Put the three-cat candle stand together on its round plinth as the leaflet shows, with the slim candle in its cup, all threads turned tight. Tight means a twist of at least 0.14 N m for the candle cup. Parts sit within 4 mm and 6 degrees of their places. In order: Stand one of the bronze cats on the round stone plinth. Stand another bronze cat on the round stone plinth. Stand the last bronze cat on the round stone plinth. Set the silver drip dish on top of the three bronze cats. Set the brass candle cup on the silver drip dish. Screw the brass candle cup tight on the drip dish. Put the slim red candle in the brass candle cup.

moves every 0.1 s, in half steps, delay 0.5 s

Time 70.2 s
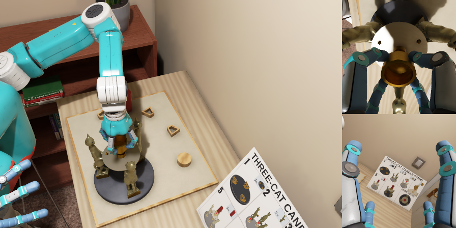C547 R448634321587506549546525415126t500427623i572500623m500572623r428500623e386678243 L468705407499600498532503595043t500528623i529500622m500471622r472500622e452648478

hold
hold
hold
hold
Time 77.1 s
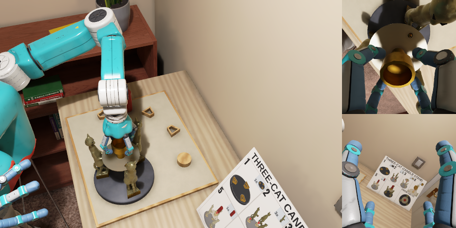C547 R448634321587506549546525415126t500427623i572500623m500572623r428500623e386678243 L469707407499600498570502571056t500535623i534500623m500465623r466500623e454652478

Lt500495500i496500500r504500500
L498498501500502500500t500495500m500504500
Lt500495500i496500501m500504500r504500501
L500496500500510500500t500496500i496500501m500499500r504500501
L500496500500546500500t500497500i496500500m500499500r504500500e500500500
L499498498499584498500i497500499m500503499r502500499
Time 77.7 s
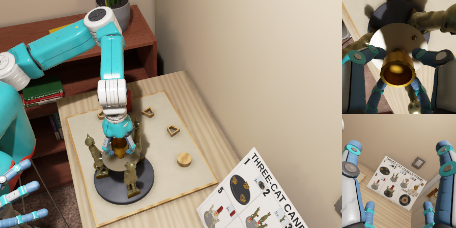C547 R448634321587506549546525415126t500427623i572500623m500572623r428500623e386678243 L469707407499600498563502578055t500534623i534500623m500466623r466500623e453652478

L497498499499602498500t500495498i492500497m500509498r507500497
L497498499499606498500t500491497i487500496m500514497r512500496
L497498499499606498500t500490496i486500495m500514496r513500496
L497498499499606498500m500513496
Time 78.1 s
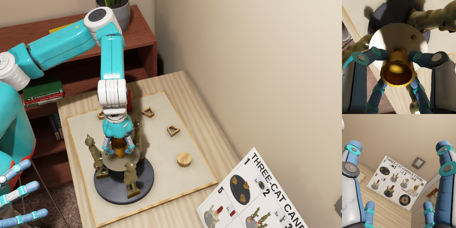C547 R448634321587506549546525415126t500427623i572500623m500572623r428500623e386678243 L469707407499600498566502575046t500528623i530500623m500469623r470500623e454652478

L497498499500608500500
L498496501500606500500e502506499
L498496501499606498500
L498496501499606496500
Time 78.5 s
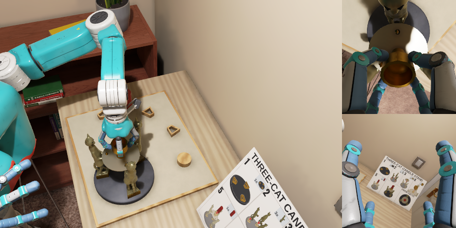C547 R448634321587506549546525415126t500427623i572500623m500572623r428500623e386678243 L469707407499600498599501516044t500527623i529500623m500470623r472500623e454654478

L498496501499606498500
L498498501499606498500
L498498501499606498500
L496496501499606498500
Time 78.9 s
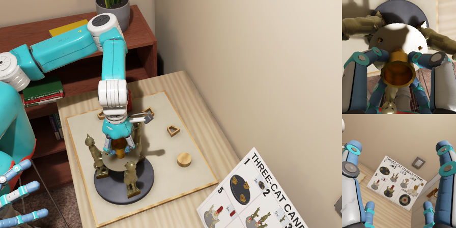C547 R448634321587506549546525415126t500427623i572500623m500572623r428500623e386678243 L468707407498600498574500433043t500527623i529500623m500470623r472500623e455657478

L496496501499608498500
L498498501499606498500
L498498501499606498500e501506502
L498496501499606498500
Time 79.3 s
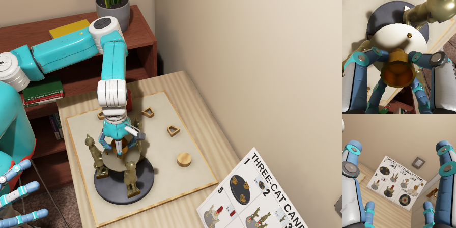C547 R448634321587506549546525415126t500427623i572500623m500572623r428500623e386678243 L468707406499600498505498400043t500527623i529500623m500470623r472500623e456660478

L498496501499606498500
L498496501500606500500
L499496503500606500500i487501496r512501496
L500496500499606498500i487501496r512501496
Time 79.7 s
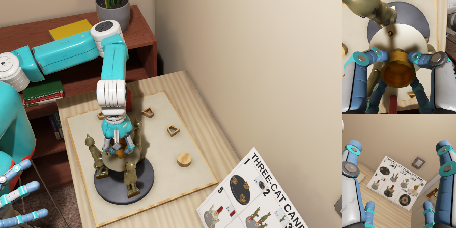C547 R448634321587506549546525415126t500427623i572500623m500572623r428500623e386678243 L468707407499600498432498427043t500527623i529500623m500470623r472500623e456663478

L500498500499606498500i487501496r512501496
L498498501499600498500i487502496r512502496
L498496501500562500500i487502495r512502496
L498496501500522500500i487502495r512502496
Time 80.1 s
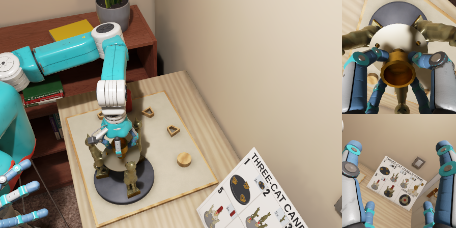C547 R448634321587506549546525415126t500427623i572500623m500572623r428500623e386678243 L468707407498600498400498498043t500527623i529500623m500470623r472500623e457665478

Li487502496r512502496
Li487502496r512502496
Lt500493498i490501497m500510497r509501497
Lt500498499i497500499m500503499r503500499
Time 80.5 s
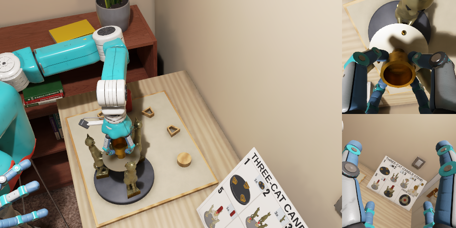C547 R448634321587506549546525415126t500427623i572500623m500572623r428500623e386678243 L468708407499600498424501565043t500527623i529500623m500470623r472500623e457667477

L498496501498498501500t500501500i501500500m500499500r499500500
Lt500502500i502500500m500498500r498500500
L498498501500490500500t500503500i503500500m500497500r497500500
L498498501501454502500t500504500i504500500m500496500r496500500
L497498499501416502500t500505500r496500500e498486501
L497496499500398500500m500499500
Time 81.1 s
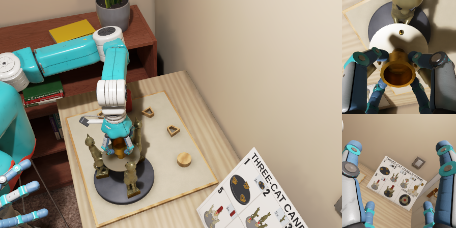C547 R448634321587506549546525415126t500427623i572500623m500572623r428500623e386678243 L468707407499600498427501568045t500528623i529500623m500469623r471500623e457668477

L498496501500396500500
L498498501501396502500t500501500
L498498501501394502500
L497498499501394502500
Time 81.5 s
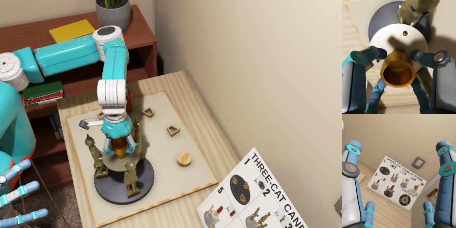C547 R448634321587506549546525415126t500427623i572500623m500572623r428500623e386678243 L468707407498600498417500556051t500531623i532500623m500467623r469500623e457667478

L497498499500396500500
L500498500500394500500e496482501
L500496500501394502500
L500496500501394502500
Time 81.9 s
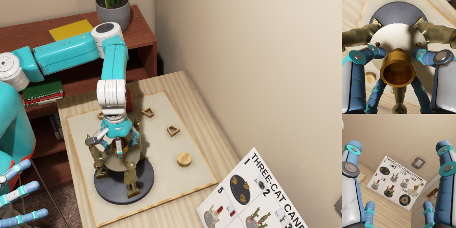C547 R448634321587506549546525415126t500427623i572500623m500572623r428500623e386678243 L468707407499600498404498473056t500534623i534500623m500465623r466500623e457665478

L500498500500394500500
L498498501500394500500
L498496501500394500500
L498496501501396502500
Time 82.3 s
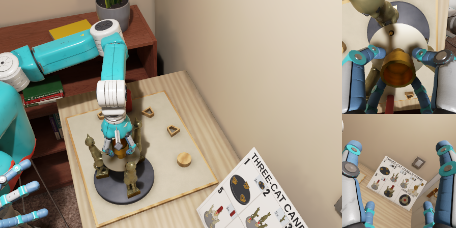C547 R448634321587506549546525415126t500427623i572500623m500572623r428500623e386678243 L468708407499600498452498412056t500534623i534500623m500465623r466500623e456662478

L500498500501396502500
L500498500500392500500e496484501
L498498501500394500500
L499496503500396500500
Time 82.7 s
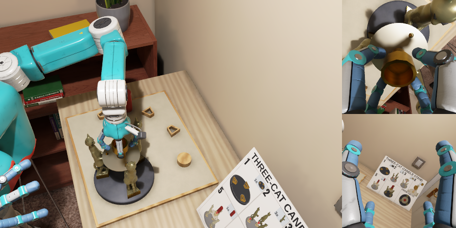C547 R448634321587506549546525415126t500427623i572500623m500572623r428500623e386678243 L468707407499600498529499404056t500534623i534500623m500465623r466500623e456660478

L499498503501394502500
L499498503501394502500
L498496501500396500500
L498496501500396500500e494480500
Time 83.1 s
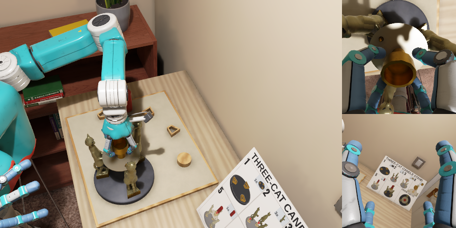C547 R448634321587506549546525415126t500427623i572500623m500572623r428500623e386678243 L469707407499600498588500453056t500534623i534500623m500465623r466500623e455657478

L498498501501402502500
L498498501500438500500
L500498500500476500500
hold
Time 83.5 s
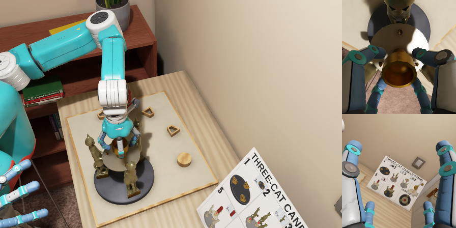C547 R448634321587506549546525415126t500427623i572500623m500572623r428500623e386678243 L469708407499600498595502530056t500534623i534500623m500465623r466500623e454655478

hold
L498496501500502500500t500496500i496500500m500504500r504500500
Lt500495500i495500500m500505500
L498498501500502500500t500495500i495500500r504500500
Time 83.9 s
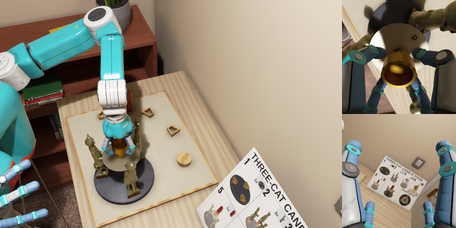C547 R448634321587506549546525415126t500427623i572500623m500572623r428500623e386678243 L469708407499600498564502576056t500534623i534500623m500465623r466500623e453651478

L498498501500510500500t500495500i495500500m500505500r504500500
L498498501499546498500t500496500i495500500m500499500r504500500
L498498501499584498500t500499500i499500500m500499500r501500500
L497498499499602498500t500497499i495500499m500506499r505500499
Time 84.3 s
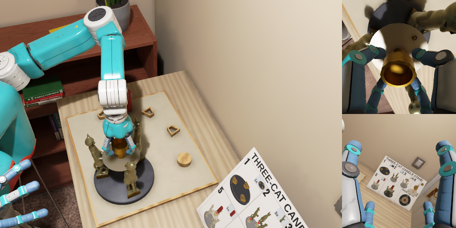C547 R448634321587506549546525415126t500427623i572500623m500572623r428500623e386678243 L469707407498600498564502577052t500533623i533500623m500467623r467500623e453651478

L497498499500606500500t500493498i490500497m500512497r510500497
L497498499500606500500t500490496i486500495m500515495r514500495
L497498499499606498500m500513496
L497498499499606498500
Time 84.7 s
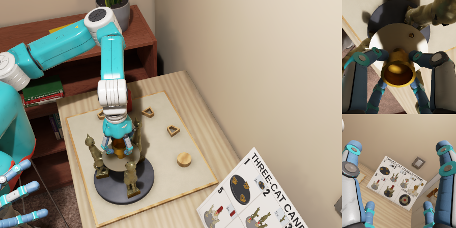C547 R448634321587506549546525415126t500427623i572500623m500572623r428500623e386678243 L469707407499600498581502559046t500528623i529500624m500468623r470500623e454652478

L497496499499604498500e502506499
L496496499499606498500
L496496499499606498500
L496496501499606498500
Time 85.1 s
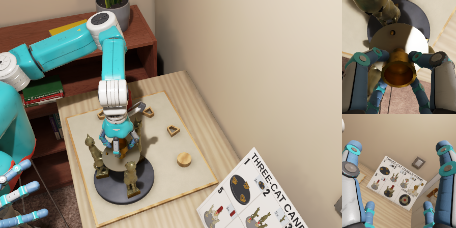C547 R448634321587506549546525415126t500427623i572500623m500572623r428500623e386678243 L469708407498600498599501485043t500527623i528500623m500471623r471500623e455656478

L498496501499606498500
L498498501499606498500
L498498501499604498500
L496496501499606498500
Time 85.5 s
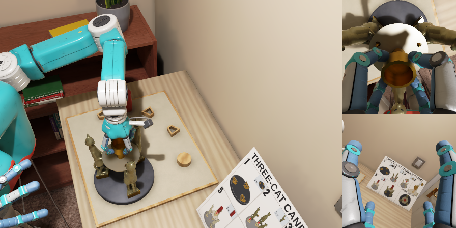C547 R448634321587506549546525415126t500427623i572500623m500572623r428500623e386678243 L468708407499600498558499419043t500527623i528500623m500471623r471500623e455658478

L497496503500608500500e501508502
L499498503500606500500
L498496501499606498500
L498496501499606498500
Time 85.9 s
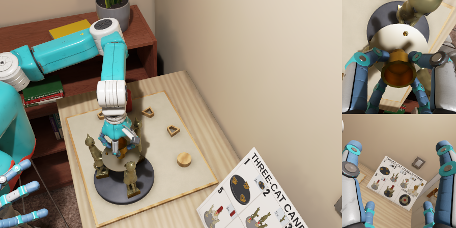C547 R448634321587506549546525415126t500427623i572500623m500572623r428500623e386678243 L468708407499600498484498401043t500527623i528500623m500471623r471500623e456661478

L499498503499606498500
L499496503499604498500
L498496501500606500500e501506502
L500496500500608500500
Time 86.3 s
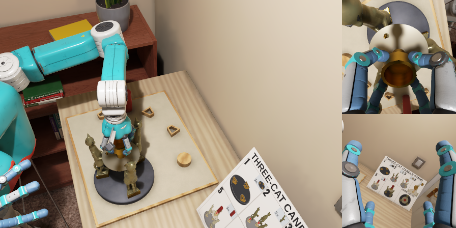C547 R448634321587506549546525415126t500427623i572500623m500572623r428500623e386678243 L468708407499600498418498442043t500527623i528500623m500471623r471500623e456663478

L500496500499598498500
L498496501499562498500
Li487501495r512501496
Li487501495r512501496
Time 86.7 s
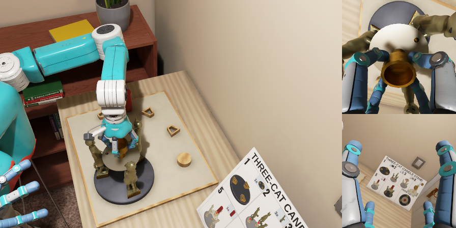C547 R448634321587506549546525415126t500427623i572500623m500572623r428500623e386678243 L468708407499600498400499507043t500527623i528500623m500471623r471500623e457666478

Li487501495r512501496
Lt500494498i490501497m500510497r510501497
Lt500498499i497500499m500503499r503500499
L500496500t500501500i501500500m500499500r499500500
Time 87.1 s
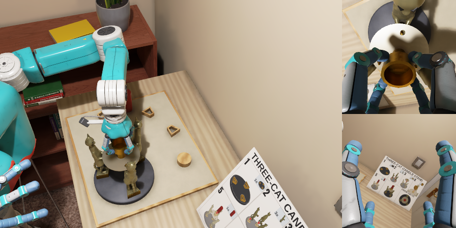C547 R448634321587506549546525415126t500427623i572500623m500572623r428500623e386678243 L468708407499600498427501568043t500527623i528500623m500470623r471500623e457667478

L500496500500498500500t500502500i502500500m500498500r498500500
L497498499500490500500t500503500i503500500m500497500r497500500
L497498499501454502500t500504500i504500500m500496500r496500500
L498498501501416502500m500497500
L498498501500398500500i503500500r498500500
L498498501500396500500t500502500e497486503
L498498501499394503500
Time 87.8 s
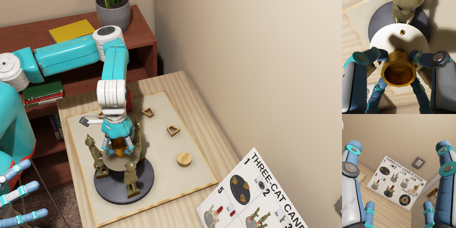C547 R448634321587506549546525415126t500427623i572500623m500572623r428500623e386678243 L468708407499600498426501567048t500530623i530500623m500469623r469500623e457667478

L497496499499394503500r499500500
L497496499501394502500
L498498501500394500500
L500498500500394500500
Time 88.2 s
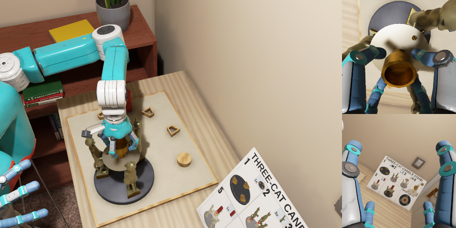C547 R448634321587506549546525415126t500427623i572500623m500572623r428500623e386678243 L468708407499600498401499512054t500533623i534500623m500466623r466500623e457666477

L500496500501396502500
L500496500501396502500e497484503
L498498501500394500500
L498498501500394500500
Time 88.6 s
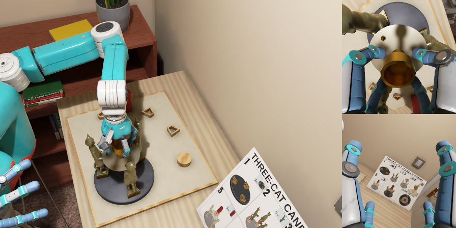C547 R448634321587506549546525415126t500427623i572500623m500572623r428500623e386678243 L468708407498600498422497437056t500535623i535500623m500466623r465500623e456664478

L498498501501394502500
L500496500501394502500
L500498500501394502500
L500498500500396500500e496486501
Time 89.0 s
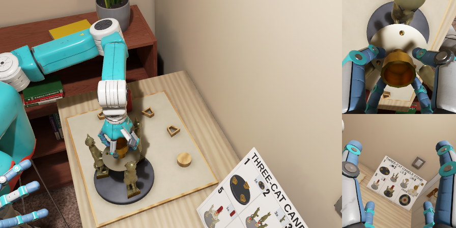C547 R448634321587506549546525415126t500427623i572500623m500572623r428500623e386678243 L468708407499600498489498401056t500535623i535500623m500466623r465500623e456661478

L498496501500396500500
L498496501501394502500
L499498503501392502500
L499498503501394502500e494482502
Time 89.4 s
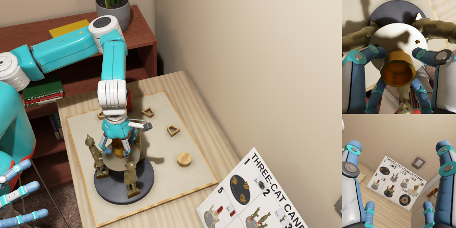C547 R448634321587506549546525415126t500427623i572500623m500572623r428500623e386678243 L468708407498600498563500423056t500535623i535500623m500466623r465500623e455659478

L499496503500394500500
L498496501500394500500
L498498501501400502500
L498498501501440502500
